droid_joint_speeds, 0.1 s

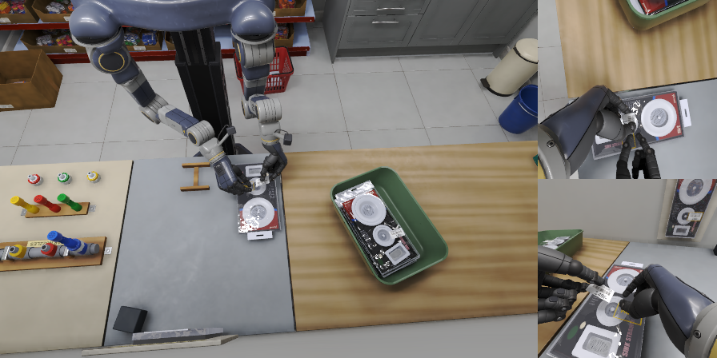R joints 66 -11 -114 102 -21 -48 60, 379 172 47, 13 64 -76, 99 1 17, 0, tips 15 37 124, 16 57 125, 6 44 74, -10 40 66, -22 39 59. L joints 15 -4 -4 136 1 -109 108, 367 233 80, 58 -49 -65, 13 -74 66, 3, tips 15 -34 124, 15 -60 126, 6 -43 74, -10 -40 66, -22 -39 59. Torso joints 597. Base. Camera 809 203 951, -45 4 -89, 5 100 2

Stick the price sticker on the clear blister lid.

[-0.07, 0.20, 0.07, 0.23, 0.17, -0.14, 0.00, 1.00, 0.000, 0.000, 0.000, 0.000, 0.000, 0.000, 0.000, 0.000, 0.000, 0.000, 0.000, 0.000, 0.000, 0.000, 0.000, 0.00, 0.00, 0.00, 0.00, 0.00, 0.00, 0.00, 0.99, 0.000, -0.012, -0.007, 0.000, 0.000, 0.000, 0.000, 0.000, 0.000, 0.000, 0.000, 0.000, 0.000, 0.000, 0.000, 0.000, 0.000, 0.000, 0.00]
